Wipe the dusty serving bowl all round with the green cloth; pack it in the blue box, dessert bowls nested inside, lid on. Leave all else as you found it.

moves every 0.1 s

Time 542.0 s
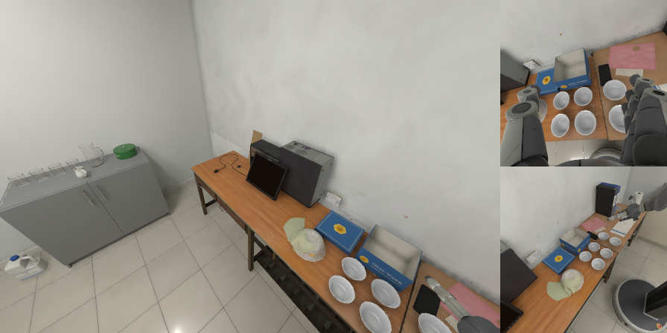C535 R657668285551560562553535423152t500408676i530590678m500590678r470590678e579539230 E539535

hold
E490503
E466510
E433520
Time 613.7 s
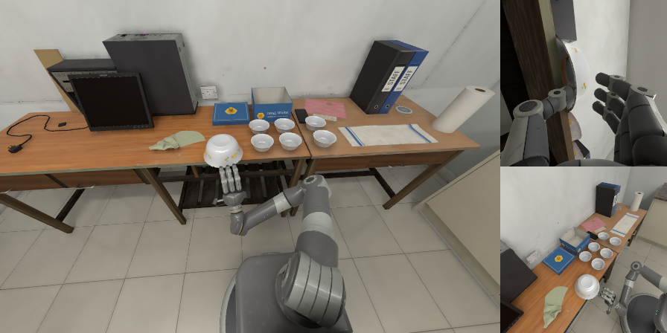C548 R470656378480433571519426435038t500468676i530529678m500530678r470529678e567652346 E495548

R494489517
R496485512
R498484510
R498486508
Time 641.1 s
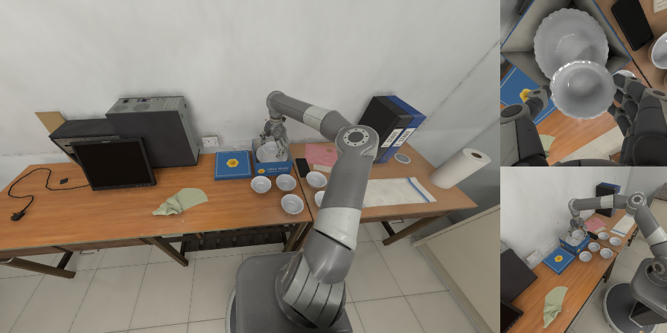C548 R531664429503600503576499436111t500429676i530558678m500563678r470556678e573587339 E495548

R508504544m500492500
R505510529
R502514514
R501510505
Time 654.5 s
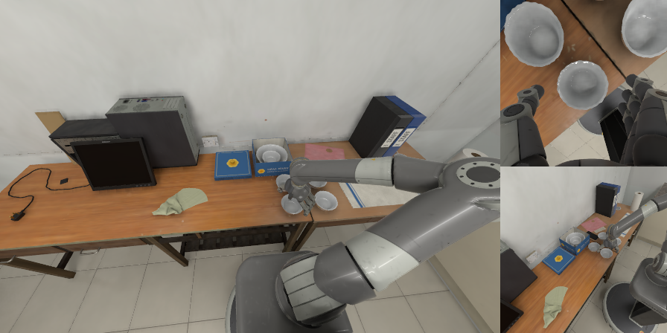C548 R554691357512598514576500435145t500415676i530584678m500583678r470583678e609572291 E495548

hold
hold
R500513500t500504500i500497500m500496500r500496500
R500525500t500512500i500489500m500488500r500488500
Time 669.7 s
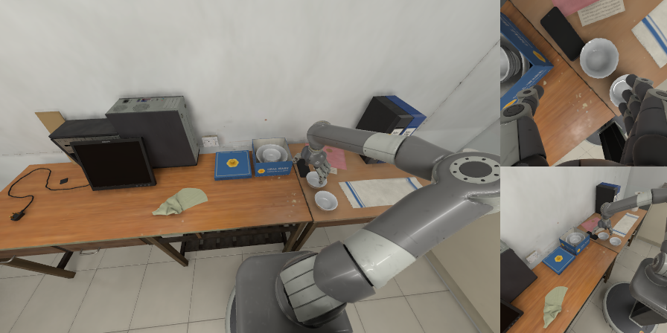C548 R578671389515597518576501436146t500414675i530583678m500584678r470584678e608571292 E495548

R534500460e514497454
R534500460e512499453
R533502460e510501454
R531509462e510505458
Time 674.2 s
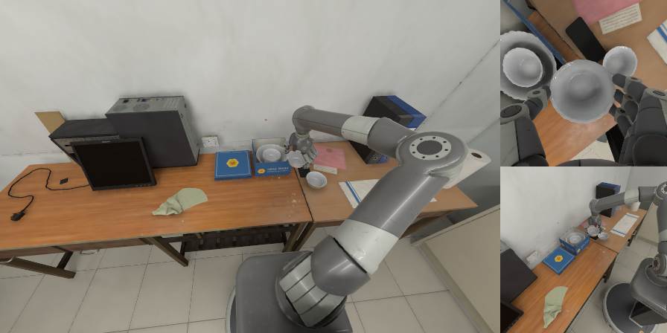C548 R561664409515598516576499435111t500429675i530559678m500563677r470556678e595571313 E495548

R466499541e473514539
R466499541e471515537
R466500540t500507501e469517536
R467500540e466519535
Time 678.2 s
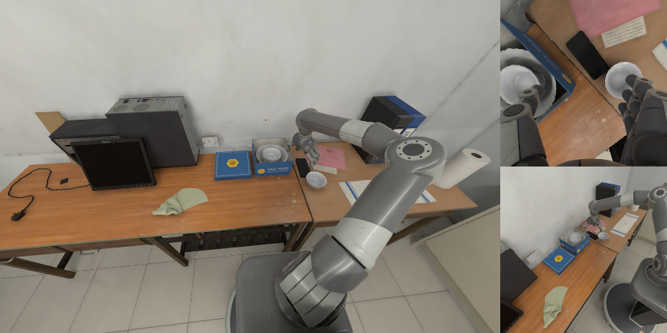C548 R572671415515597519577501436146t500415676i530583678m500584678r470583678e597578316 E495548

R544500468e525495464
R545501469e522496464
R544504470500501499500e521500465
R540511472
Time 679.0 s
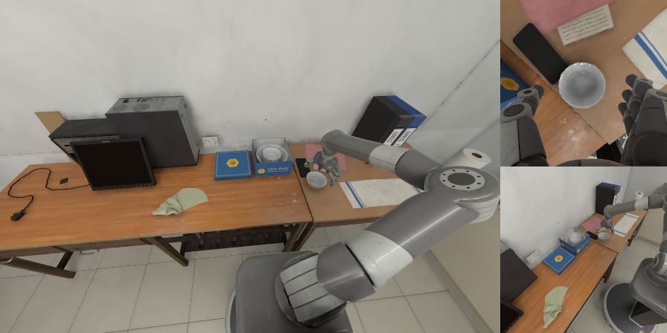C548 R597685397515597518576500435146t500415676i530583678m500584678r470583678e614583296 E495548

R499513500
hold
hold
hold
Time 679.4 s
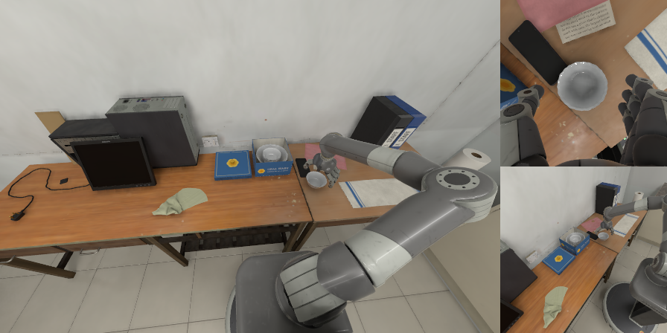C548 R597689398516597519576500435146t500415676i530583678m500584678r470583678e614585297 E495548

R501514500t500505500i500497500m500495500r500497500
R501527500t500513500i500489500m500488500r500489500
R500527500i500489500m500488500r500489500e505517506
R499520499t500509500i500489500m500488500r500489500
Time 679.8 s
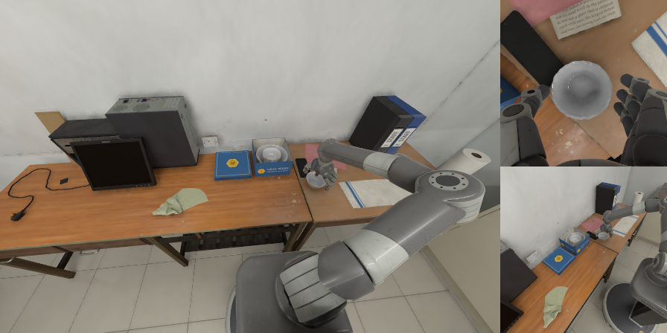C548 R597699397516597518576500435123t500426676i530572679m500572678r470573679e615591299 E495548

R499511499t500505500i500489500m500488500r500490500
Rt500496500i500489499m500490500r500489499
R500500500t500491500i500496500m500495500r500496500
Ri500496500m500501500r500496500
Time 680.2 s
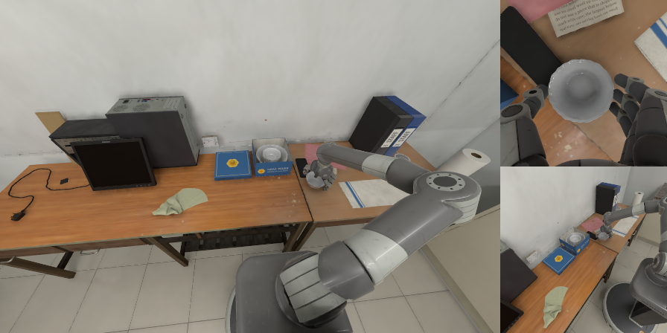C548 R597701397516597519576500435118t500421676i530563678m500563678r470563678e616592300 E495548

Rt500506500i500499500m500498500r500499500
Rt500516501i500495500m500495500r500496500
Rt500522501i500492500m500490500r500492500
Rm500490500
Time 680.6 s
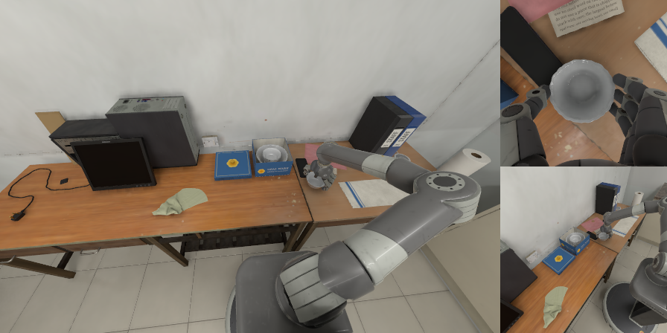C548 R597701397516597519576500435111t500429676i530560678m500564678r470557678e616592300 E495548

Rt500516500i500491500m500485500r500493500
R500497500t500515501m500484501r500495500
R500486500i500490500
R500473500i500491500r500497500
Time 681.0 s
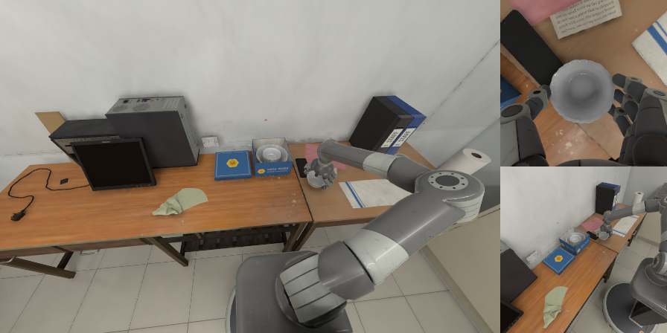C548 R597697397516597519576500435111t500429676i530558678m500563678r470554678e615591299 E495548

R500459500t500514501i500493500m500488500r500499500e495479490
R500450500t500512501i500494500m500490500r500501500e494476488
R500448500t500510501i500496500m500491500e492474488
R497449502t500508501r500502500e489475492
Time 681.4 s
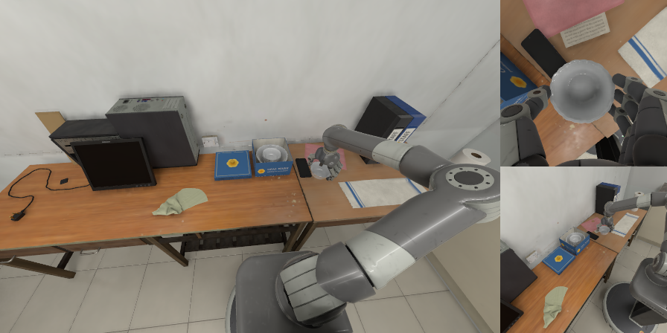C548 R597675398516597519576500435112t500429676i530559678m500564678r470555678e612580295 E495548

R486457510t500507500i500497500m500491500e486480504
R474468519t500506500m500492500
R464483526t500506501
R459495529t500507501m500491501
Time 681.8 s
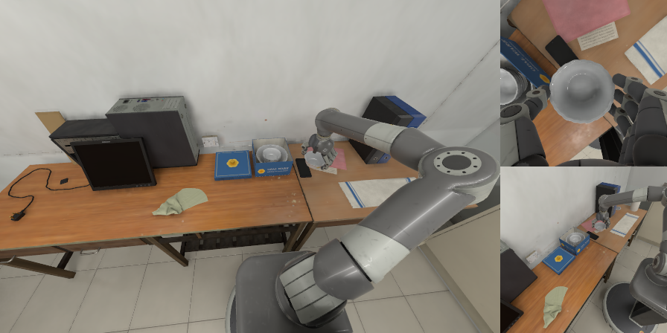C548 R585664406516597518576500435112t500428675i530559678m500564678r470556678e605573301 E495548

R457500530m500490501e479505536
R457500530t500508501
R458500529t500509501i500496500
R457499529m500490500
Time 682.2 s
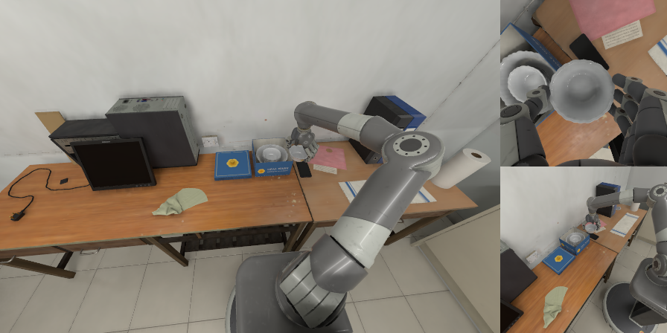C548 R566664420516597518576500435112t500428675i530559678m500563678r470556678e594575317 E495548

R457499529r500499500
R457499530e471512532
R458499529e470515531
R458499529m500492500
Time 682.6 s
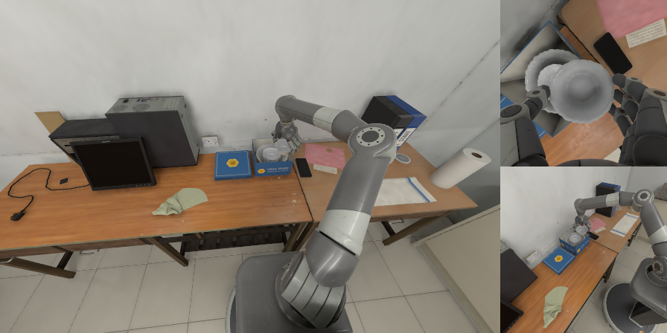C548 R547664433516597518576500435112t500428675i530559678m500563678r470555678e580580331 E495548

R460501527
R464503524
R477510516t500508501i500497500r500501500
R490514508
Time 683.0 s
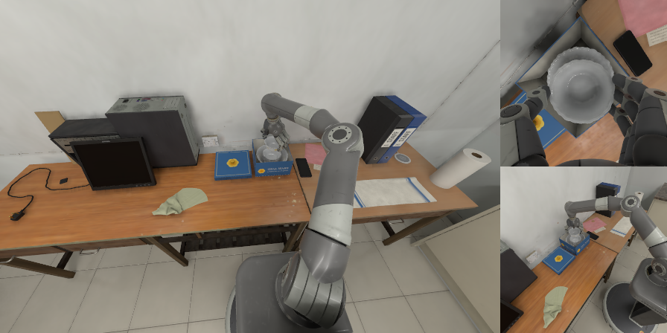C548 R534667442516597518576499435112t500428675i530559678m500563678r470555678e567586342 E495548

R498510502
hold
hold
R500499500
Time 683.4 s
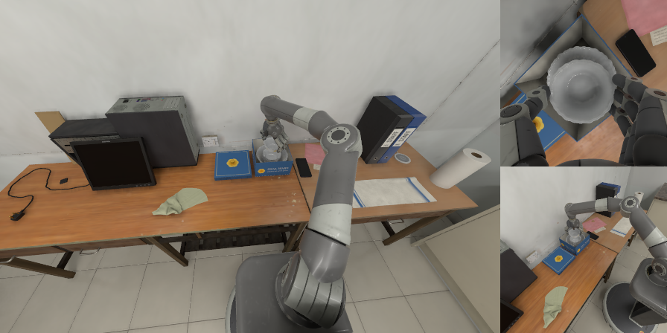C548 R533668442516597519576500435112t500428675i530559678m500563678r470556678e567587342 E495548

R500502500
R500512500
R500523500
R500531500e505516505
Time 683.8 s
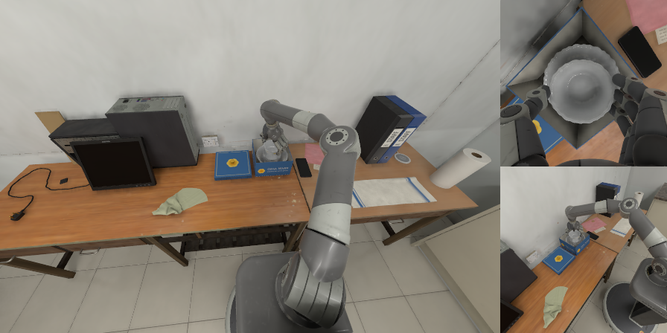C548 R533676442516597518576500435112t500428675i530559678m500563678r470556678e567589343 E495548

R500533500
R500527499
R500518499
R500508500
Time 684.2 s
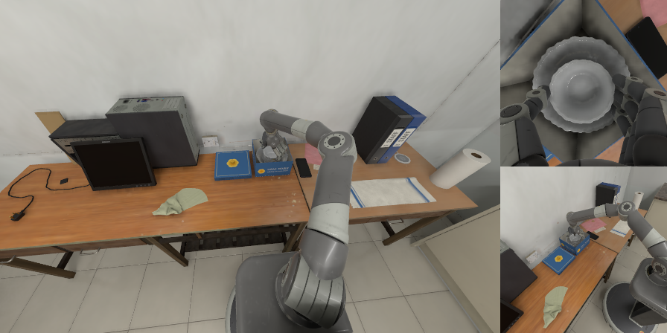C548 R533687442516597518576500435112t500428675i530559678m500563678r470556678e568596345 E495548

R500502500
hold
hold
R500501500t500506501i500498500m500493500
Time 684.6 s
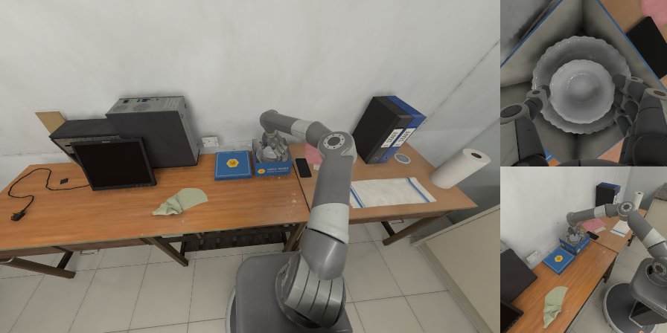C548 R533687442516597519576500435112t500428675i530559678m500563678r470556678e568596345 E495548

R500502500t500502500i500499500m500498500
R500500500t500499500i500501500m500501500r500501500
R500496500t500498500i500502500m500502500r500502500
R500487500t500497500i500504500m500503500r500504500
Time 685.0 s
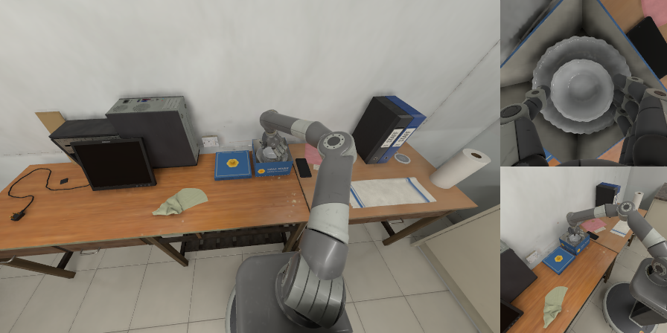C548 R533687442516597519576500435115t500426675i530560678m500565677r470557678e568596345 E495548

R500477500t500496500i500506500m500504500r500506500
R500469500t500491500i500515500m500512500r500517500
R500467499t500491500i500516500m500512500r500518500
R500472500t500495500m500509500r500514500
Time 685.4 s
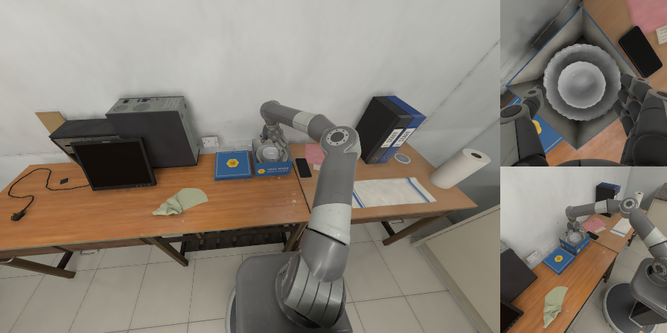C548 R533673442516597519576500435136t500418675i530576678m500577678r470574679e567590343 E495548

R500481500
R500491500t500501500
Rt500501500
hold
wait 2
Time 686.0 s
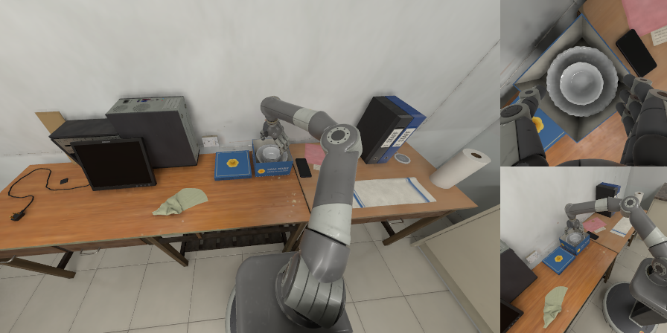C548 R533670442516597519576500435137t500418675i530578678m500579678r470578679e567587342 E495548

hold
Rt500500501i500503500r500503499
Rt500497501i500515497m500503501r500515496
Rt500493501i500526492m500508501r500526491
Rt500491500i500535485m500510500r500536484
Rt500492500i500527486m500508500r500529485
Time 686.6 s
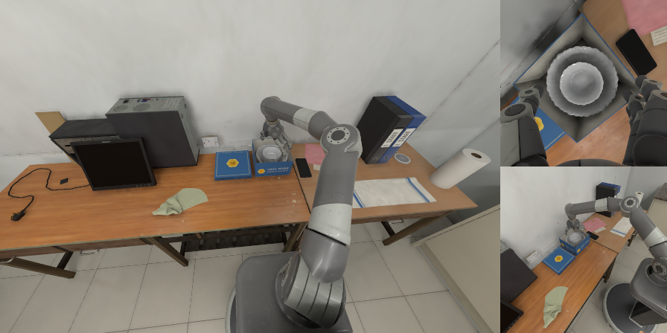C548 R533670442516597519576500435148t500414676i530598673m500585678r470597673e567587342 E495548

Ri500516489
Ri500510492m500501500r500507495
Ri500507494r500506495
hold
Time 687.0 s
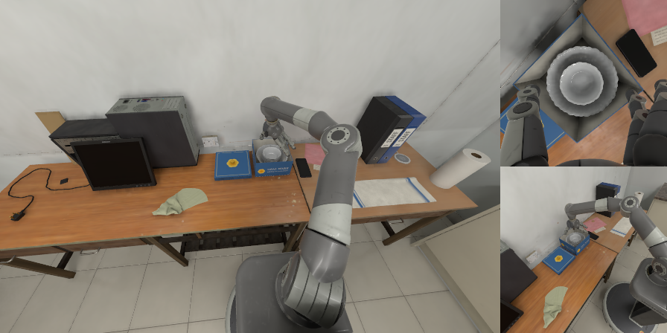C548 R533670442516597519576500435152t500407676i530622659m500591678r470621660e567587342 E495548

R492500499501499500500t500509500m500492500e500502501
R478501497502497498500t500512500m500488500r500501499
R464502494504496497500t500511499m500489499
R452502492506495496500t500509499m500489499
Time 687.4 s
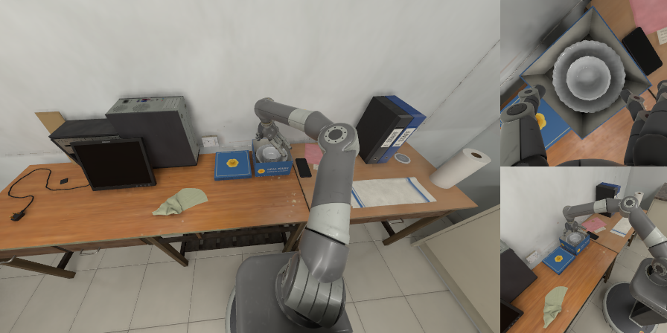C548 R524670441517596522578500438138t500418677i530625657m500579678r470624657e564586343 E495548

R447503491507494496500t500508500m500489500e478492503
R446504491507494496500t500507500m500487500e475495505
R446503491506494496500t500507499m500487500e472496505
R446502491506494496500t500507499m500488500e469497505
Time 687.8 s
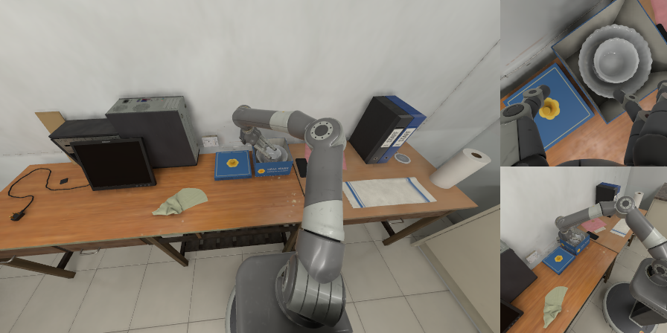C548 R501671437521592533584501445114t500427676i530625657m500564678r470624657e552583345 E495548

R446503491507494496500t500507499m500488500e467498505
R446504491507494496500t500508500m500488500e465500504
R447508491506494496500t500509500m500488500e464504504
R450515492506494496500t500510500m500488500e465509505
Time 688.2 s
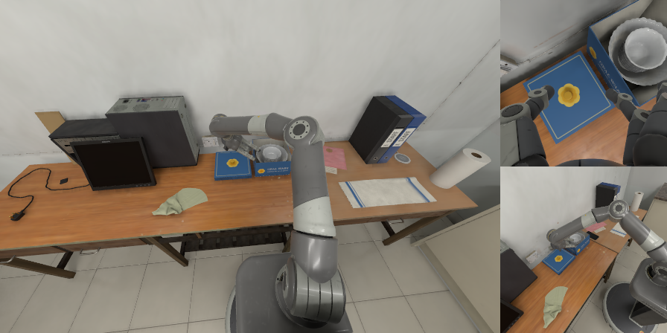C548 R477673434523587544588500453092t500435676i530625657m500550678r470624657e537584347 E495548

R463526494505495497500t500510500m500489500e472515506
R481538496t500510500m500495500e483520507
R494540499501499500500t500510500m500496500e492521508
R499532500t500509500e497517506
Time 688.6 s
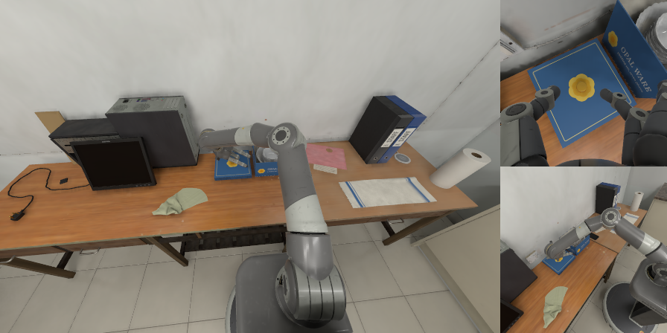C548 R466688432524584549590499457072t500446676i530625657m500541678r470624657e527592350 E495548

R500519499t500512500
R500508499t500502500i500500501m500496500
Rt500511499i500496504m500480496r500496503
Rt500505500i500500501m500499500r500501500
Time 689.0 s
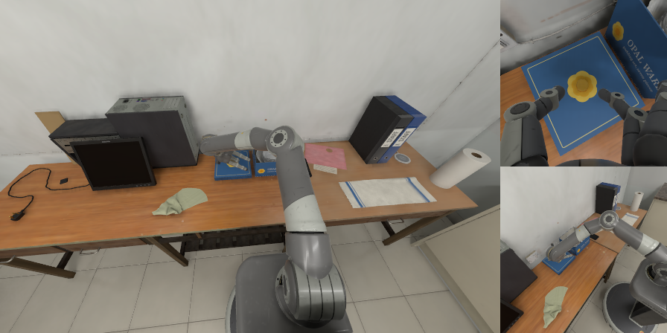C548 R466693432523584549591500458057t500454676i530624657m500534677r470624657e527595351 E495548

Rt500505500m500505501
R502506503t500510500m500502502r500502499
R504517509t500512500m500489500
R505523511t500512500i500501499m500488500
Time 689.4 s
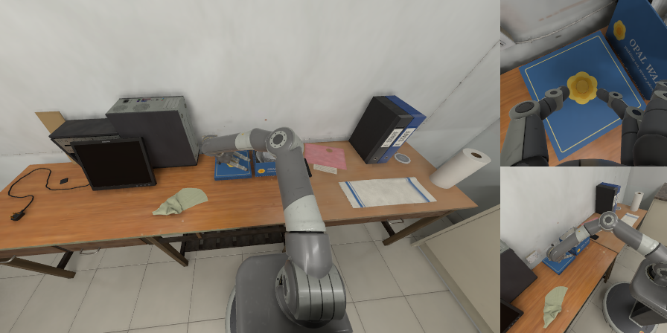C548 R466695433523584549591500458049t500462676i530623658m500534678r470626656e526597352 E495548

R504521510t500512500m500488500
R503513506t500512500m500495500
R502505502t500510500m500495500
Rt500503499m500494498
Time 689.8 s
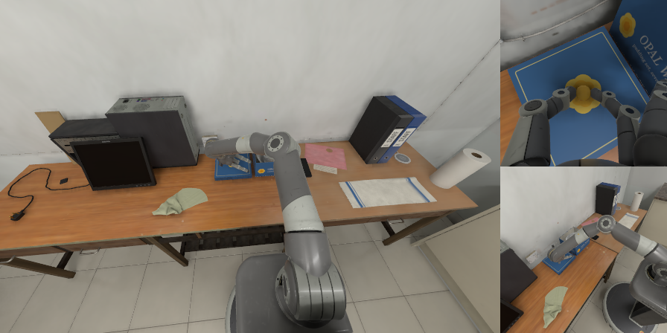C548 R468703437523584549591500458023t500475676i530623659m500522678r470625657e526602353 E495548

Rt500512495i500499501m500476490r500497503
Rt500522489i500495504m500460479r500493506
Rt500528487i500492507m500456475r500491508
Rt500529486i500491507m500456475r500492506
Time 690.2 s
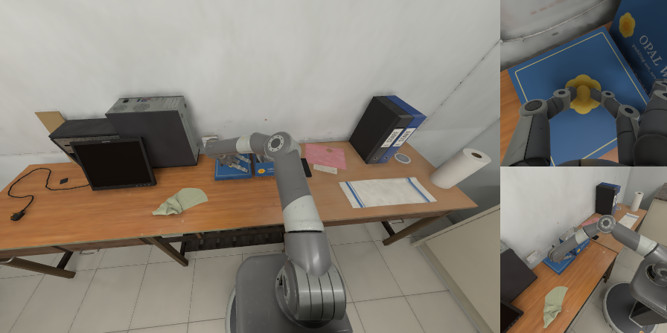C548 R468703437523584549591500458019t500477675i530618663m500520677r470619662e526602353 E495548

Ri500492506m500456475r500492506
Ri500492506r500493505
Ri500493505r500496503
hold
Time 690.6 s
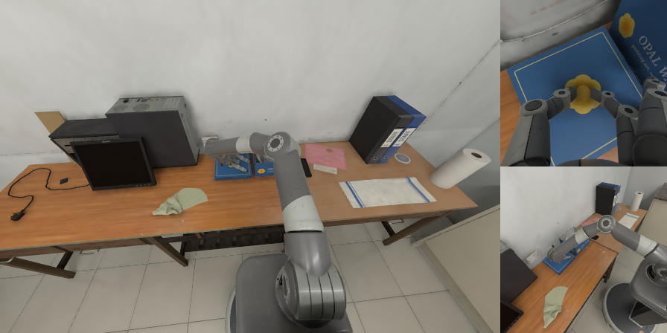C548 R468703437524584549591499458019t500477675i530609670m500520677r470611668e525602353 E495548

Ri500499501r500497502
R500493500
R500479500
R500464500e508482496
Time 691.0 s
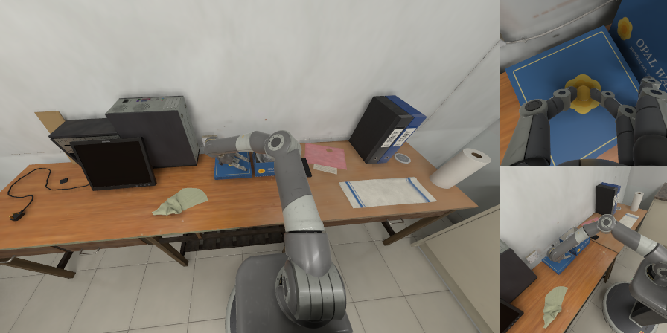C548 R468699437523584549591500458019t500477675i530606671m500520677r470609669e526599352 E495548

R500452500r500497501
R500447500
R500445500r500496502
R504447500r500492504e507475490
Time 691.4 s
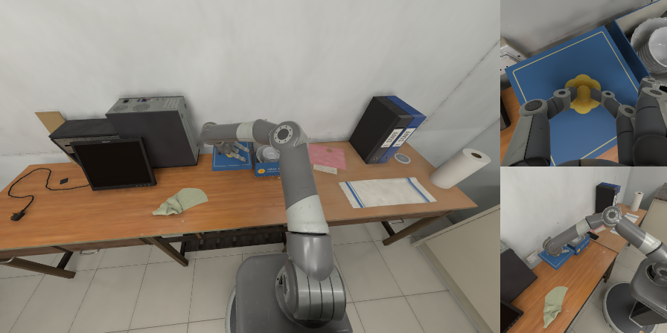C548 R468680437523584550591500458019t500477675i530606671m500520677r470607670e529587349 E495548

R511450501e512478490
R525463503r500492504e520480491
R541482505m500455474r500493504e531485492
R550495506r500493503e537490492
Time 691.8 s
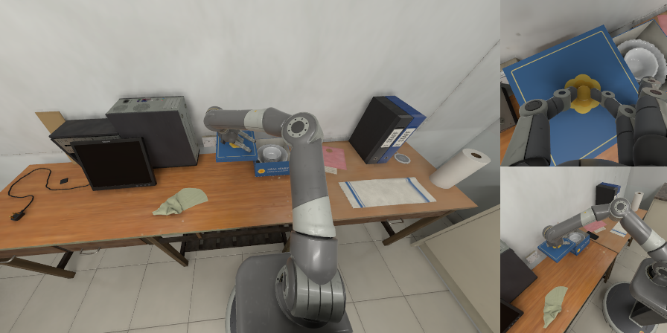C548 R479661438523584550591500458019t500478675i530606671m500520678r470600674e538579345 E495548

R551499505e537493492
R542500504
R531500503
R518500502
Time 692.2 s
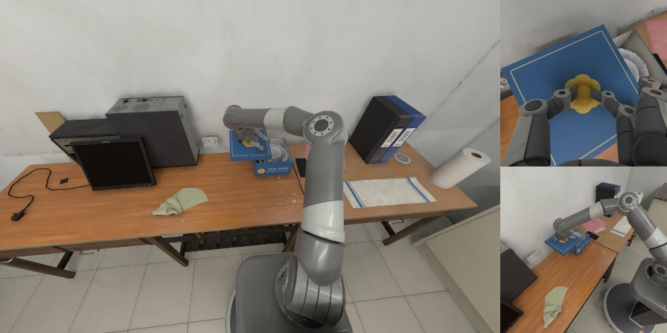C548 R497661440523584549591500458019t500478675i530606671m500520678r470597675e552576341 E495548

R507500500
hold
hold
R511499501
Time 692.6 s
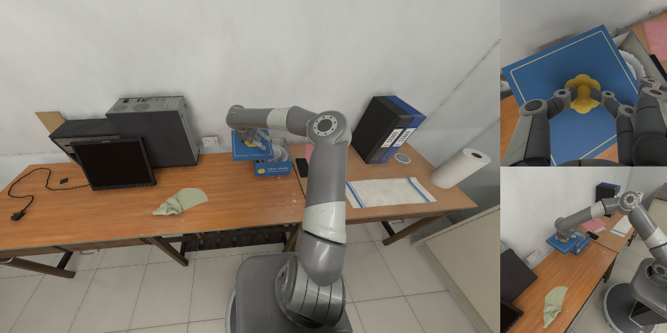C548 R499661440523584549591500458019t500478675i530606671m500520678r470597675e553576341 E495548

R524499502
R536499503499501501500e524499493
R541500503e528501491
R545501503e528500490
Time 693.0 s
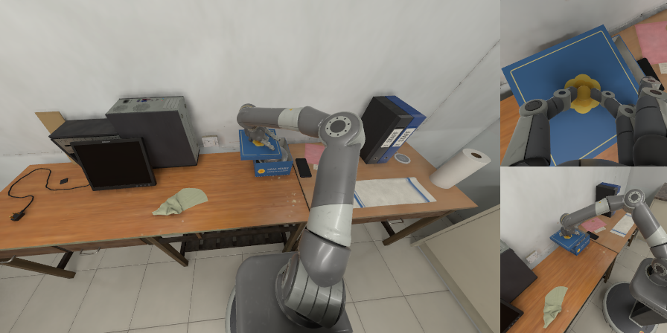C548 R513661441523584549590500457019t500478675i530606671m500520678r470597675e562575338 E495548

R545500503499501500500e527500489
R540503503e523502491
R532509502e519505494
R518513501
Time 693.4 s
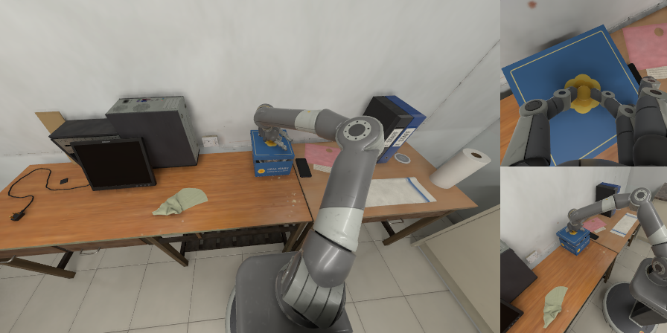C548 R531663442523585548590500456019t500478675i530606671m500520678r470597675e572576334 E495548

R506515500
R500513500
R499510500
R499506502
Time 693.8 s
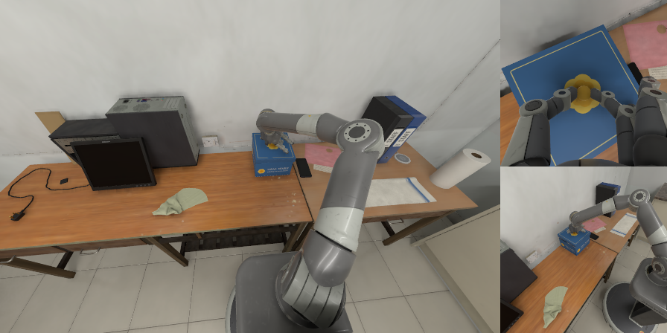C548 R533668442523585547590500456019t500478675i530606671m500520678r470597675e573579335 E495548

R497504503
R496504503
R497505501
R498509501
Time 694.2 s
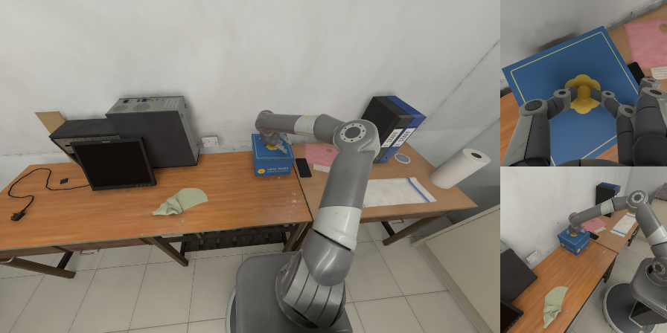C548 R532670443524585547590500456019t500478675i530606671m500520678r470598675e572580336 E495548

R499513501500500500500
R499514501498500499500t500527488m500454473
R498512501497500497500
R499509500498500497500
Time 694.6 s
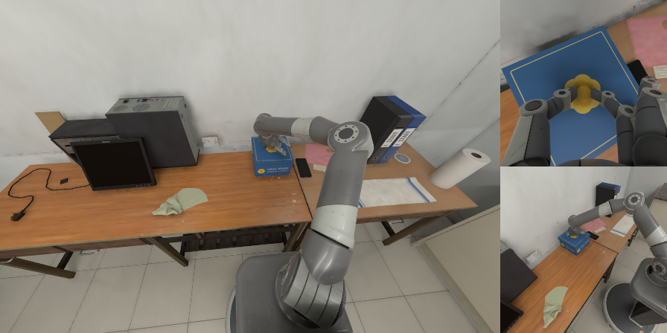C548 R531676444526586545590496456019t500478675i530606671m500520678r470597675e569583339 E495548

R500506499499500498500
R501504500
hold
hold
R501501500t500520492i500501499m500464482r500498501
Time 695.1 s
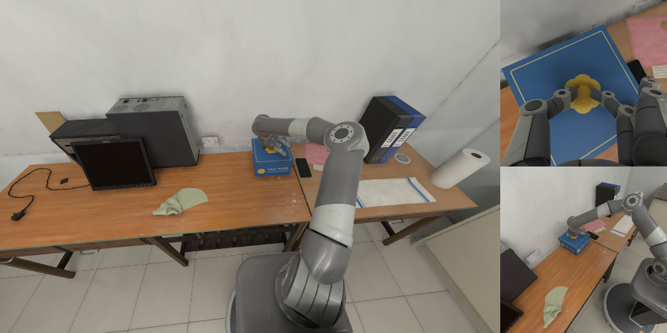C548 R531677444528586544590493456019t500478675i530606671m500520678r470597675e568584340 E495548

R501500500t500507498m500487496r500499500
R501499500t500499500i500501500m500501500r500501500
R501497500t500498500m500502500r500500501e504502499
R499488497t500497500m500503500r500500501
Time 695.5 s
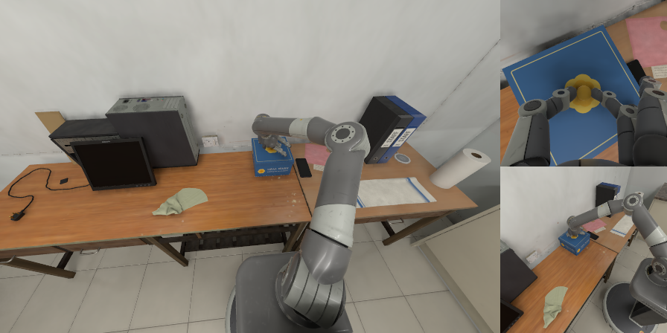C548 R531676443528586544590493456024t500475675i530605672m500523679r470598675e569584340 E495548

R497476494t500496499m500503499r500499500
R493463490t500487500i500510493m500512499r500513493
R492457488t500480501i500514490m500519500r500517490
R493454488t500480501m500520500r500516490e498476485
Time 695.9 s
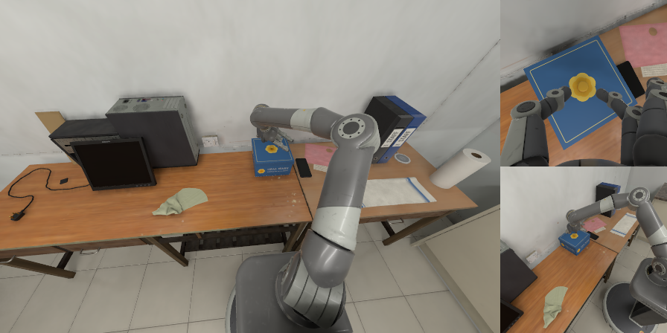C548 R528660439527585544590494456052t500462676i530616664m500537678r470611668e568574335 E495548

R493453488i500510492r500513491e498478485
R493454488i500506495r500511491e496478485
R492454488i500504496r500508493e494478485
R493457489r500505496e494480486
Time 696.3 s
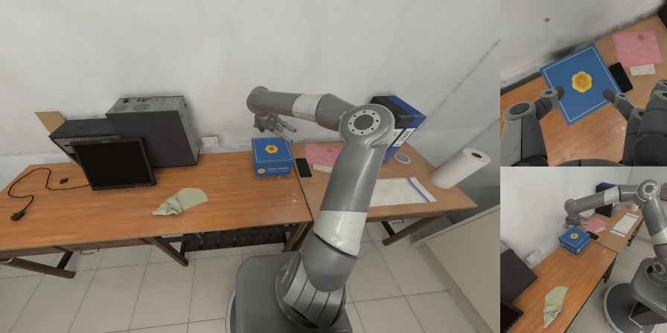C548 R525639434527585544590494456071t500452676i530622659m500546678r470623659e567564328 E495548

R494461490i500502498
R495470492i500505496r500501499
R496479495
R499490498i500503497
